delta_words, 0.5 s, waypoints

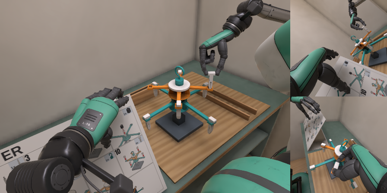R 190 307 553, -8 90 -42, -99 -2 16, 10, tips 16 28 124, 15 62 126, 7 45 66, -10 41 59, -21 40 53. L -99 298 334, 1 74 67, -38 62 -69, 96, tips 15 12 123, 21 -106 124, 4 -106 125, -13 -107 122, -28 -104 102. Base. Camera 565, -5 57 82, 100 9 0

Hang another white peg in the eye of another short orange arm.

R right 1 down 44 away 1 tipaway 0 close 10t501506499i501494498m500500500r500500500l500501500 L right 0 tipaway 0 B500500500
